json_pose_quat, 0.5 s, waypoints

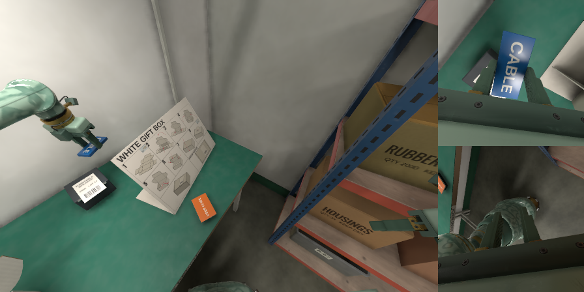R 241 -428 180, 26 42 -87, 1 -90 -43, 28. L 583 438 206, 16 -2 -99, -14 -99 0, 45. Base. Camera 153 -7 586, 71 -6 -70, -8 -100 0
{"right": {"position": [0.241, -0.428, 0.180], "rotation": [0.219, -0.967, 0.024, -0.128], "gripper": 0.028}, "left": {"position": [0.583, 0.438, 0.206], "rotation": [0.006, 0.994, -0.071, 0.079], "gripper": 0.045}, "base": [0.000, 0.000, 0.000]}

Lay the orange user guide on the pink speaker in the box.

{"right": {"position": [0.240, -0.427, 0.181], "rotation": [0.218, -0.967, 0.024, -0.128]}, "left": {"position": [0.582, 0.438, 0.207], "rotation": [0.007, 0.994, -0.071, 0.080], "gripper": 0.044}, "base": [-0.077, 0.046, 0.287]}
